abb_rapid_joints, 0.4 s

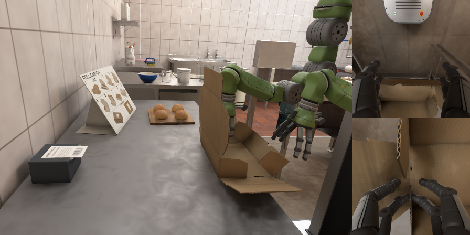R joints -9 -6 51 64 125 141 45, 506 -133 30, 1 0 -100, 2 100 0, 38, tips 18 -29 147, 18 24 147, -18 5 143, -18 -9 145. L joints -45 -54 67 98 35 -126 -4, 307 32 51, 24 0 -97, 2 100 0, 126, tips 18 74 146, 18 -75 147, -18 -74 147, -18 74 147. Torso joints 704. Base. Camera 846 730 404, -14 -93 -33, -99 13 5
T_ROB_R: MoveAbsJ [-8.6,-5.5,51.3,64.2,124.9,141.5,44.9], vmax, fine, tool0;
T_ROB_R: g_MoveTo 37.6;
T_ROB_R: Set_thumb [18.4,-29.1,146.9];
T_ROB_R: Set_index [18.4,24.4,146.6];
T_ROB_R: Set_middle [-18.4,5.1,143.2];
T_ROB_R: Set_ring [-18.4,-8.6,144.8];
T_ROB_L: MoveAbsJ [-44.8,-54.3,67.3,98.5,34.7,-126.3,-4.4], vmax, fine, tool0;
T_ROB_L: g_MoveTo 126.1;
T_ROB_L: Set_thumb [18.3,74.2,146.3];
T_ROB_L: Set_index [18.4,-74.5,146.9];
T_ROB_L: Set_middle [-18.4,-73.9,146.7];
T_ROB_L: Set_ring [-18.4,74.2,146.7];
Set_torso [703.9];
Set_base [0.0,0.0,0.0];

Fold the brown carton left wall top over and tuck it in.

T_ROB_R: MoveAbsJ [-8.5,-5.2,51.0,63.9,125.0,141.4,45.0], vmax, fine, tool0;
T_ROB_R: g_MoveTo 37.2;
T_ROB_R: Set_thumb [18.4,-29.0,146.6];
T_ROB_R: Set_index [18.4,24.0,146.3];
T_ROB_R: Set_middle [-18.4,-8.6,136.5];
T_ROB_R: Set_ring [-18.4,4.0,139.4];
T_ROB_L: MoveAbsJ [-41.4,-49.2,63.4,94.6,32.7,-121.4,-10.1], vmax, fine, tool0;
T_ROB_L: Set_thumb [18.3,74.5,146.5];
T_ROB_L: Set_index [18.4,-74.4,146.9];
T_ROB_L: Set_middle [-18.4,-74.3,146.8];
T_ROB_L: Set_ring [-18.4,74.0,146.9];
Set_base [-0.1,0.1,0.0];
